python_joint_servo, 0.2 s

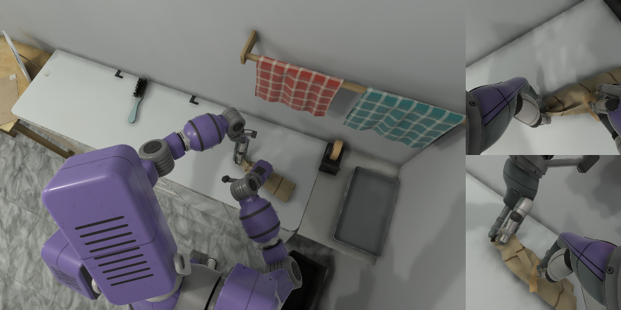R joints 37 17 -44 108 -10 -87 52, 468 -72 850, 6 -7 -100, 99 -15 7, 0, tips 14 39 125, 21 48 125, 4 50 124, -13 51 122. L joints 81 10 -75 50 73 -81 41, 500 27 840, -70 -13 -70, -71 1 70, 0, tips 15 -36 126, 22 -49 125, 4 -49 126, -13 -47 122. Torso joints 484. Base. Camera 144 -190 1965, 30 21 -93, 39 -92 -8
right.servo_j([0.642, 0.289, -0.759, 1.891, -0.174, -1.520, 0.903])
right.gripper.move(0.000)
right.move_thumb(0.014, 0.039, 0.125)
right.move_index(0.021, 0.048, 0.125)
right.move_middle(0.004, 0.050, 0.124)
right.move_ring(-0.013, 0.051, 0.122)
left.servo_j([1.418, 0.183, -1.311, 0.868, 1.272, -1.420, 0.717])
left.gripper.move(0.000)
left.move_thumb(0.015, -0.036, 0.126)
left.move_index(0.022, -0.049, 0.125)
left.move_middle(0.004, -0.049, 0.126)
left.move_ring(-0.013, -0.047, 0.122)
torso.move(0.484)
base.move(0.000, 0.000, 0.000)

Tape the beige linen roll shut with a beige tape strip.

right.servo_j([0.639, 0.289, -0.761, 1.884, -0.177, -1.511, 0.906])
right.move_thumb(0.015, 0.044, 0.123)
right.move_index(0.021, 0.049, 0.125)
right.move_middle(0.004, 0.049, 0.124)
left.move_thumb(0.016, -0.047, 0.122)
left.move_index(0.021, -0.045, 0.123)
left.move_middle(0.004, -0.044, 0.124)
